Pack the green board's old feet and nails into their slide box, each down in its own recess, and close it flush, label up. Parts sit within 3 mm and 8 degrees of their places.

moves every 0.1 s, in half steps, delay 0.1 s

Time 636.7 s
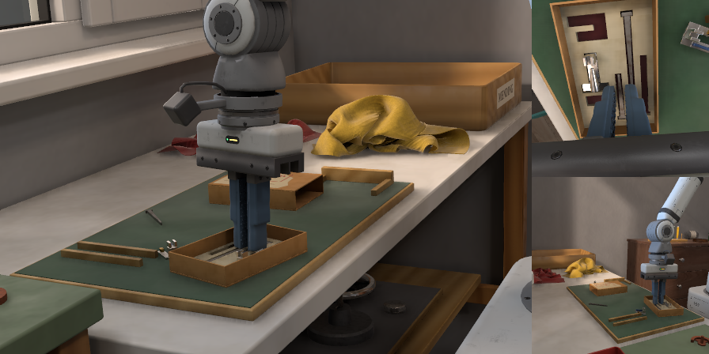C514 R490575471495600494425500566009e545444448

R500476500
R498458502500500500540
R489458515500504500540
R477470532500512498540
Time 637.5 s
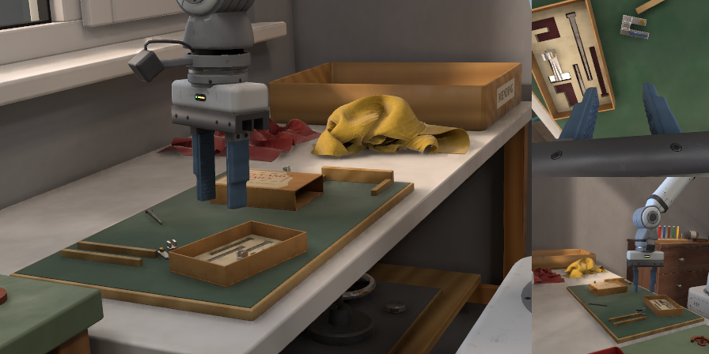C514 R479565485497600497437500578052e543445451

R436498583502530496500
R436502583502528498500
R443506575504526498500
R450512566504522498500
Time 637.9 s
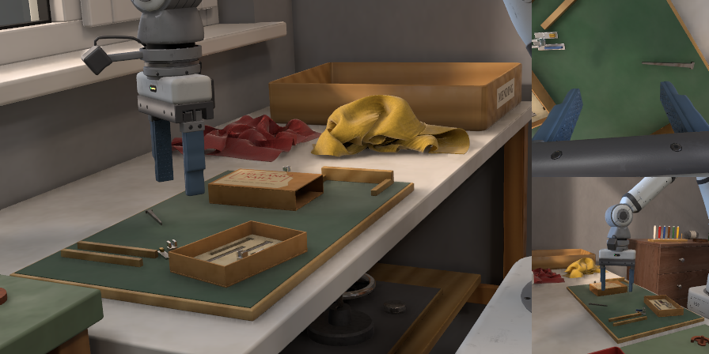C514 R466565502499600499454500589077e531452461

R464516549502518498500
R475518534502512498500
R486510517
R496502504500502500500
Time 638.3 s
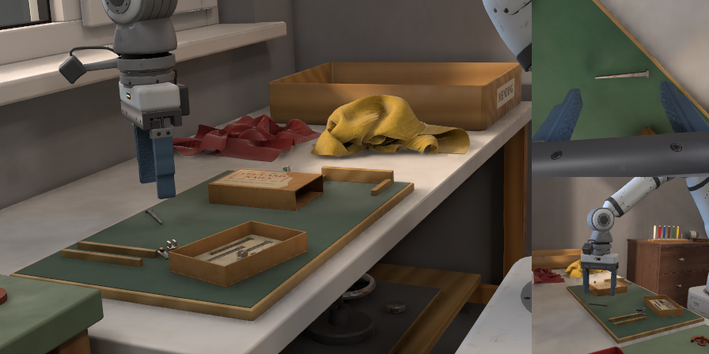C514 R460568510500600500463500593077e525458466

R500500500
hold
R500504500500500500494
R500518498
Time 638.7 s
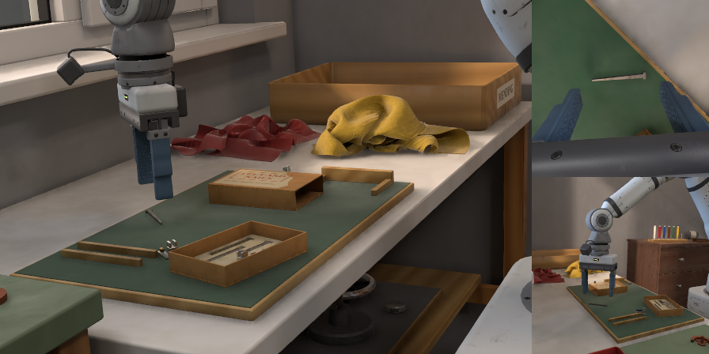C514 R460568510500600500463500593077e524458467

R500532498500498500500
R500536498
R500530498
R500518500
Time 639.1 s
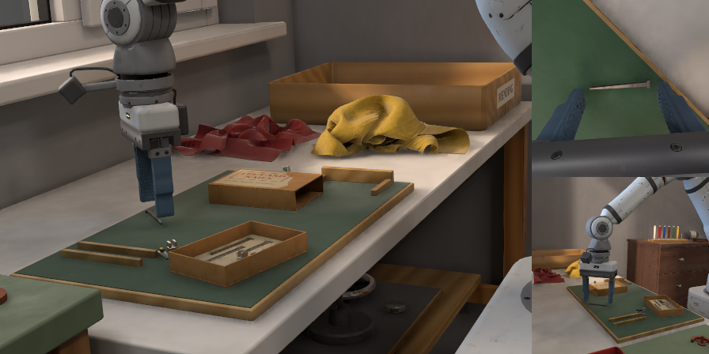C514 R460575510500600500462500593071e522460468

R500510500
hold
hold
R500500500500500500489
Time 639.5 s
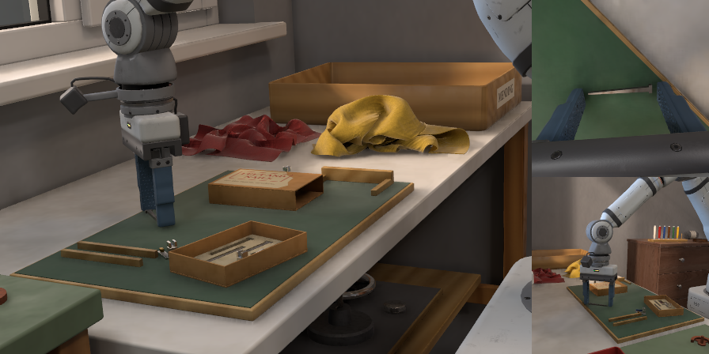C514 R460577510500600500462500593071e521461469

hold
hold
hold
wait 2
R500470500
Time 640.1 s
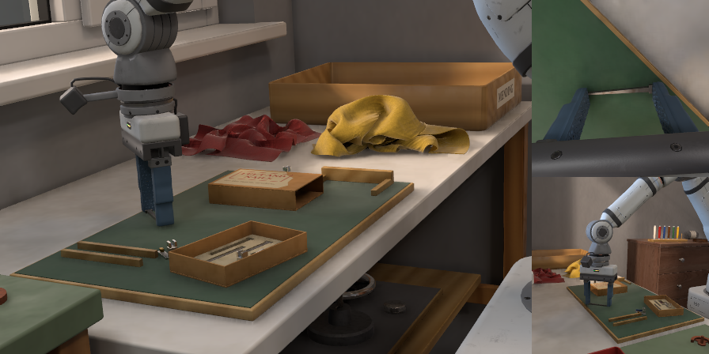C514 R460577510500600500462500593062e521461469

R502442496500504500500
R514442481500516500500
R527464462500532500500
R542480439500552500500
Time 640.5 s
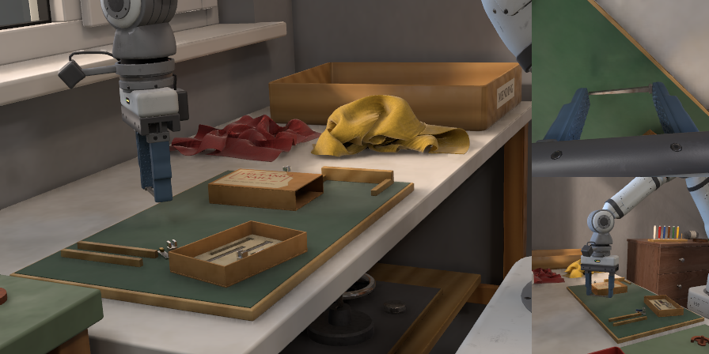C514 R462567507500600500470500595062e527455464

R553486422500568500500
R562494409500578500500
R565500403498582500500
R562506409498578500500
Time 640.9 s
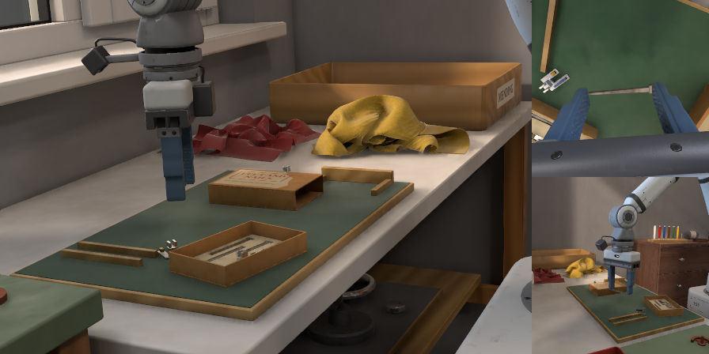C514 R474565490500600500520500598062e539447453

R555510423498570498500
R541516441498554498500
R528518458498536500500
R514514479500520500500
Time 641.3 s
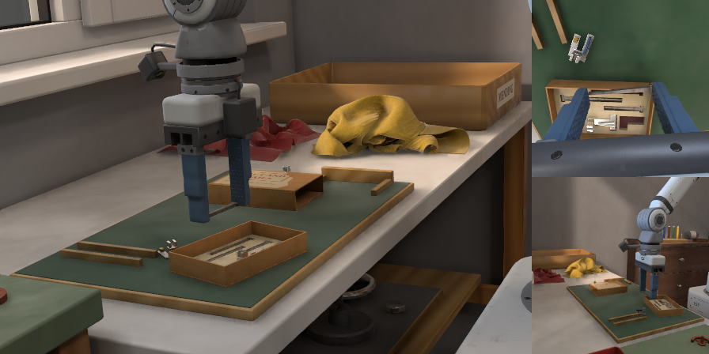C514 R484568475500600500561500579062e545444447

R505504492
R500500500
hold
hold
hold
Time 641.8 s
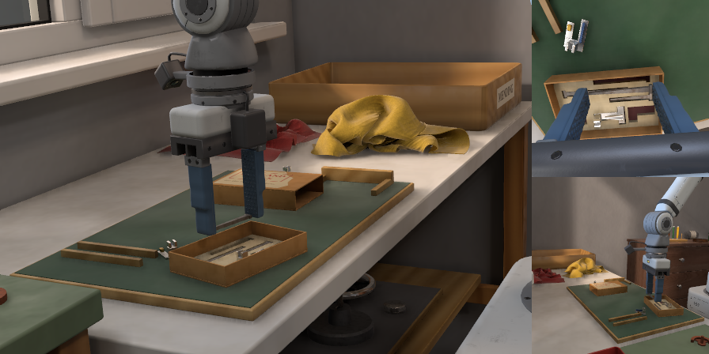C514 R485569473500600500566500575062e545444446

R500514500
R500526500
R500528502
R502520502
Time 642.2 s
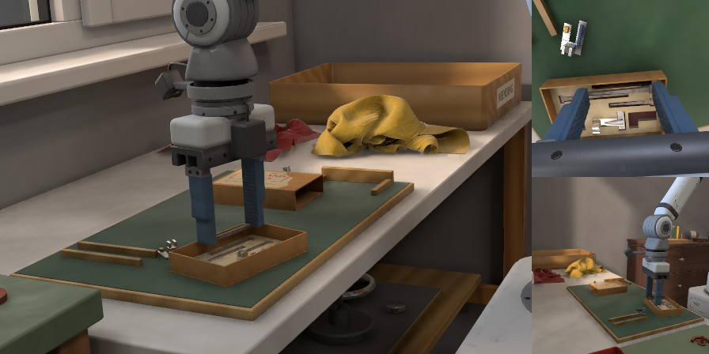C514 R485573474500600500566500575062e542445448

R504512500
R502508500
hold
hold
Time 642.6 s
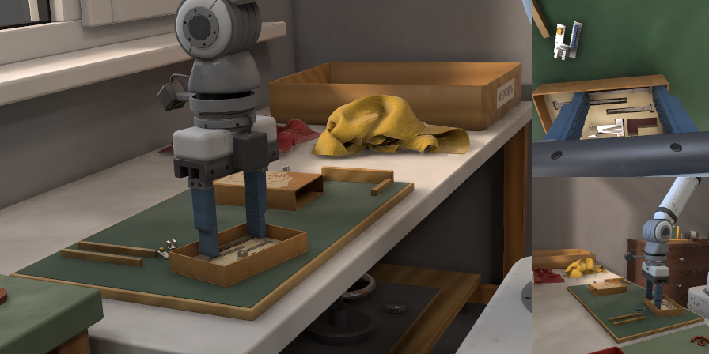C514 R485575474500600500566500575062e541446449

hold
R500500500500500500503
hold
R500496500
R500476500
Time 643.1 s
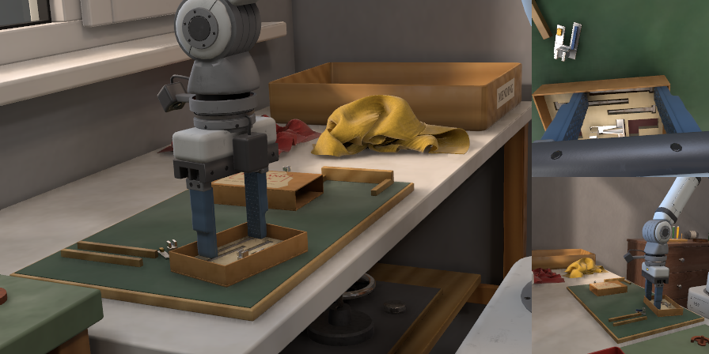C514 R485575474500600500566500575065e541446448

R502456502500500500470
R504454520
R508464543
R512476569
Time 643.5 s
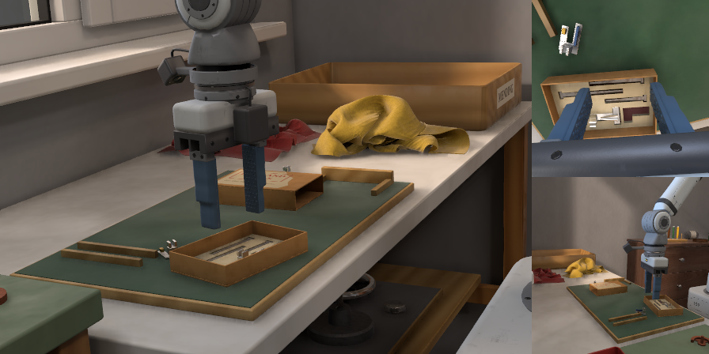C514 R486566478500600500566500575048e546444447

R516480586
R519484602
R520488610
R522492612500502500500
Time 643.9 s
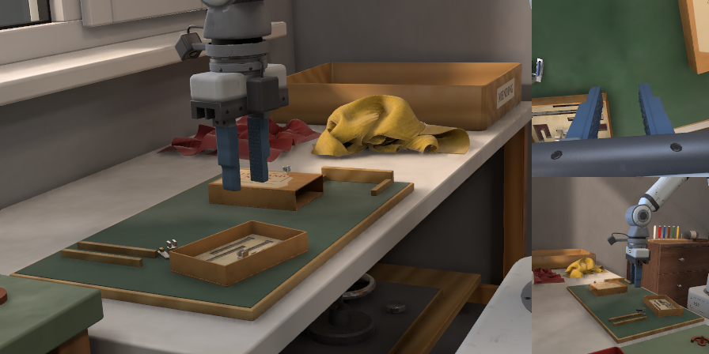C514 R491563502500600499566501575035e547445454

R522496612
R522500612
R522502612
R520504612
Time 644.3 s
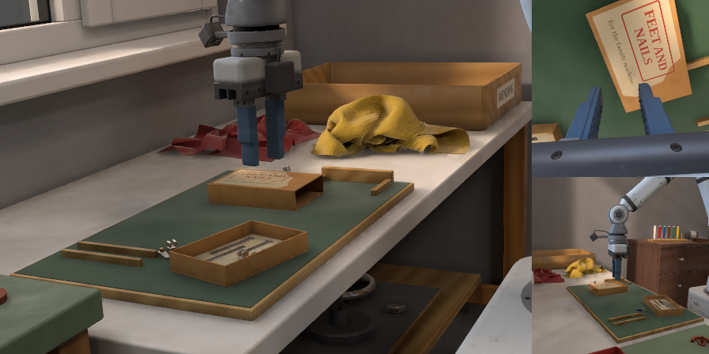C514 R495563523500600499566501575035e545449466

R520508612502502500500
R519512602
R518516588
R512520567
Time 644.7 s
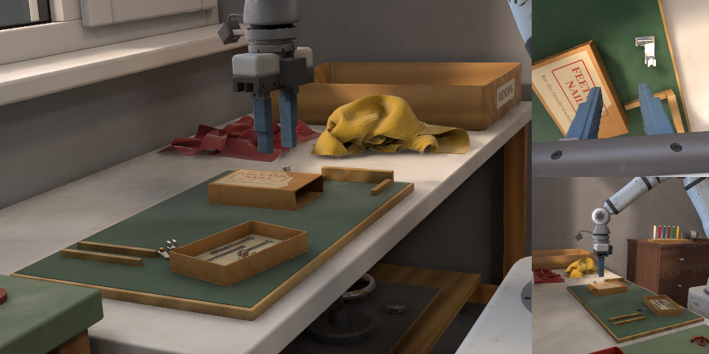C514 R499565544500600499567501574035e543455480

R508522547
R504514522
hold
R500500500
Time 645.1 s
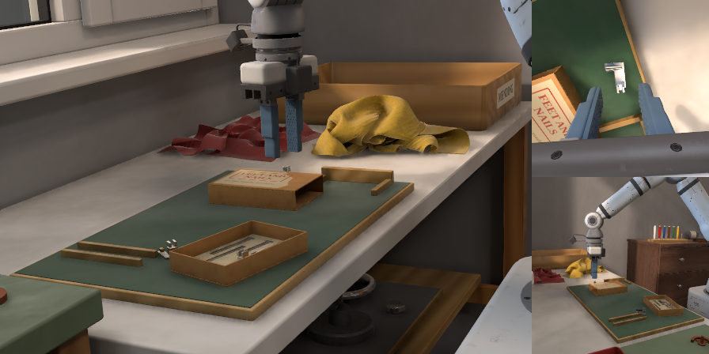C514 R500568551500600499567501574035e542459484

R500500500
R500502500500500500481
R500512498
R500524498
R500528500
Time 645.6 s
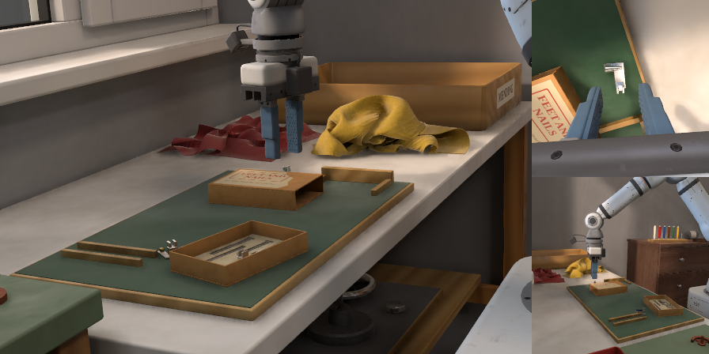C514 R500570550500600500567501574030e541459485

R500524500
R500514500502498500500
R500506500
R500502498500500500500
